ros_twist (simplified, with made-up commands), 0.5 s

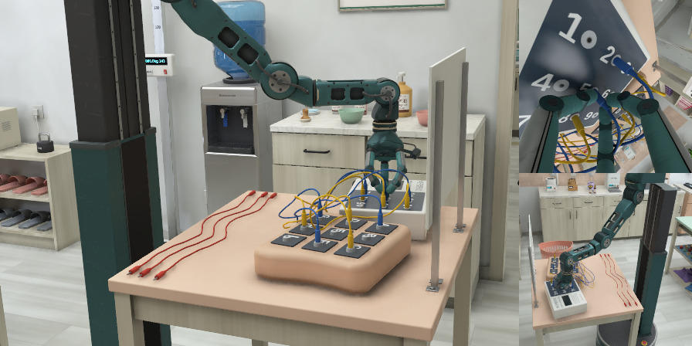R 558 124 104, 17 -63 -76, 19 -74 65, 12, tips 0 -22 153, 9 5 151, -9 5 151. Base. Camera 911 -1449 552, -39 89 -24, 92 39 -4

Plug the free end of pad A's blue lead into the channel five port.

twist: {linear: {x: -0.010, y: 0.032, z: 0.049}, angular: {x: -0.02, y: 0.00, z: 0.04}}
gripper: {position: 0.020}
thumb: {thumb_x: 0.000, thumb_y: 0.002, thumb_z: -0.001}
index: {index_x: 0.002, index_y: 0.001, index_z: 0.000}
middle: {middle_x: -0.002, middle_y: 0.001, middle_z: 0.000}
cmd_vel: {linear: {x: 0.000, y: 0.000}, angular: {z: 0.000}}
